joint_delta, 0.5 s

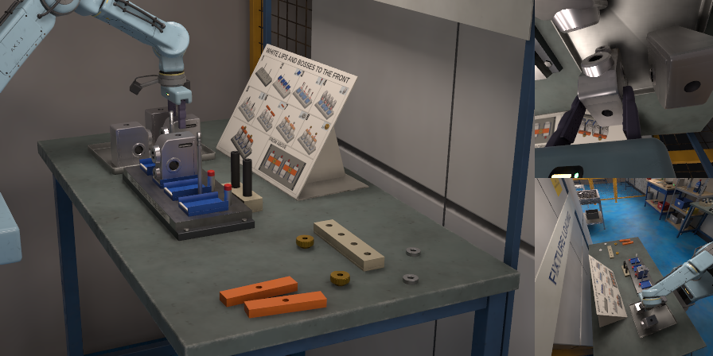R joints -30 45 -17 79 -4 68 -12, 628 209 98, 1 0 -100, -5 100 0, 51. Torso joints 520. Base. Camera -64 -1854 707, 40 86 -33, 91 -42 0

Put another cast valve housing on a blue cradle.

R504480497496484528489490 B500500500
